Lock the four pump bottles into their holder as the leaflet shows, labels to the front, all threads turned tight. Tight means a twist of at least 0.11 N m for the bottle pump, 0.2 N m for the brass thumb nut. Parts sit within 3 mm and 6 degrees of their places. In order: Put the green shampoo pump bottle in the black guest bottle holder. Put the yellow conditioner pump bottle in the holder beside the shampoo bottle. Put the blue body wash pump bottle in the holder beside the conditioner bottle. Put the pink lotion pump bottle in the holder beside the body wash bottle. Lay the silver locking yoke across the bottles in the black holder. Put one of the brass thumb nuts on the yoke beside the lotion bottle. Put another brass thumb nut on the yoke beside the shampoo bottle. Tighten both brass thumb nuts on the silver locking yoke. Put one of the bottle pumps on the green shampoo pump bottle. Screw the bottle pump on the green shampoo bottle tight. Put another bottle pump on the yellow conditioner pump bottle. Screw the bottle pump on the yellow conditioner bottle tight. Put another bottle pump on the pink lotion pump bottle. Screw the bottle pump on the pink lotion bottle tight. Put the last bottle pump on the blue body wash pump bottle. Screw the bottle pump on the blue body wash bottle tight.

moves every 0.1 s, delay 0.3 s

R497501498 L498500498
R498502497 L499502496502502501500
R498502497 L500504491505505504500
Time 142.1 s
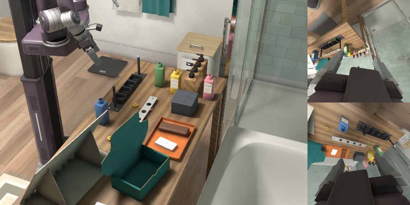C537 R435749663541590514480494598094e385638679 L456755830553574459580472553094e408650820

L502506486509508507500
L503508483512509509500
L503508483514510510500
L502508484515510511500
L502508485515510511500
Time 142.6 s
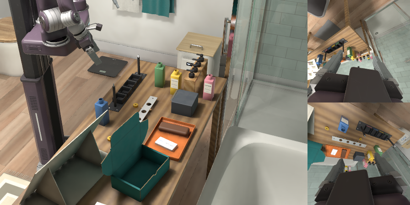C537 R435749663540590514480494598094e385638679 L457757827544581461586474544094e410649817

L502508485516510511497
L503508483516512510500
L505508481516513510495
L508510475516517509500
L512512468515522508500
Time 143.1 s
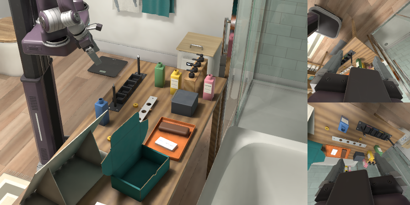C537 R435749663540590514480494598094e385638679 L459761819520596480597484520091e417645805

L514515459511527505500
L517516453506531502497
L518517450502533500500
L519518450500533498500
L519518450500532496500
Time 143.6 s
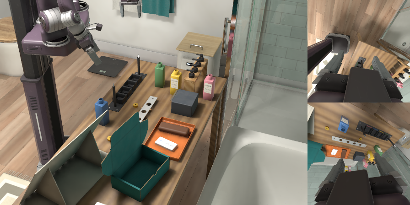C537 R436749663540590514480494598094e385638679 L466767804503600500598497479086e428646793

L520518450500532495496
L520517449501533493500
L520517448501533492500
L521515448500532490500
L521514452501530489500
